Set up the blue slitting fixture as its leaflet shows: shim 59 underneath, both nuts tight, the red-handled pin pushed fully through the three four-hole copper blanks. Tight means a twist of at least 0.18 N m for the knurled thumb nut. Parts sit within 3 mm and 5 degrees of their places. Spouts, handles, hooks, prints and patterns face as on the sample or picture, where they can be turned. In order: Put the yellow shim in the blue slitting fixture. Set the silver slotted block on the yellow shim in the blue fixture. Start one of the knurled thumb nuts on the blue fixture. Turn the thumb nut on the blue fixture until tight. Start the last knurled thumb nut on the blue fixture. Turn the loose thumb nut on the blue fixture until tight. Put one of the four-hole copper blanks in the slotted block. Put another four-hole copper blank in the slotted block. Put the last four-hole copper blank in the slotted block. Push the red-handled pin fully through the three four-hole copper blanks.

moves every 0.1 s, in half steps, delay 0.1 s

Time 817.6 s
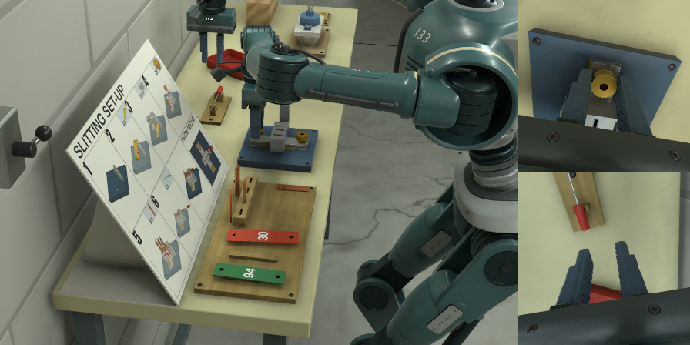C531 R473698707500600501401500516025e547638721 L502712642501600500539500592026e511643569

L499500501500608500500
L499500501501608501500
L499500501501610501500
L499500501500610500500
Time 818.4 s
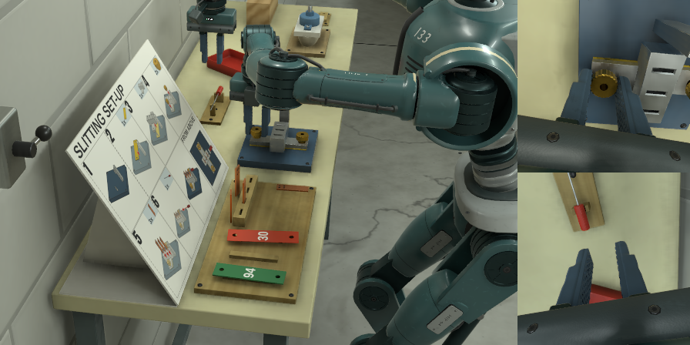C531 R473698707500600501401500516025e547638721 L501712642501600499588499453026e511646569

L500502500501610499500
L500502500500610500500
L500502500500610500500
L500502500500608500500
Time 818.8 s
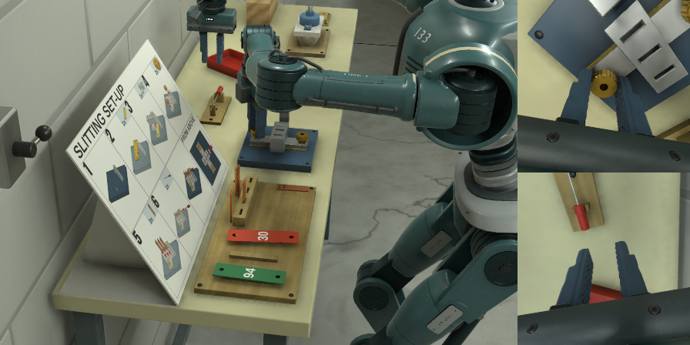C531 R473698707500600501401500516025e547638721 L501712642500600500514500401026e511647569

L500502500500608500500
L500502500500610500500
L500502500500610500500
L500502500500610500500
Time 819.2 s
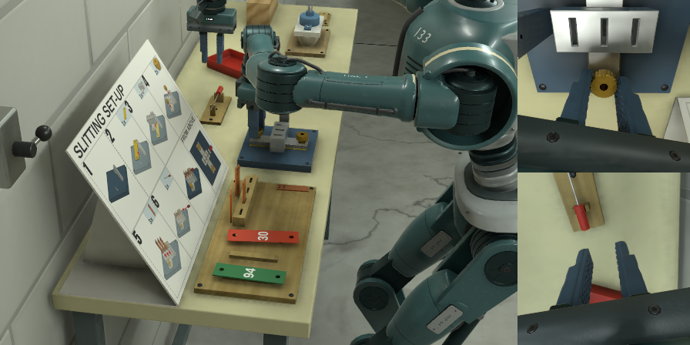C531 R473698707500600501401500516025e547638721 L501712642501600500436500423026e511647569

L500502500500608500500
L500502500500594500510
L500502500500518500507
L500502500500434500500e499494501
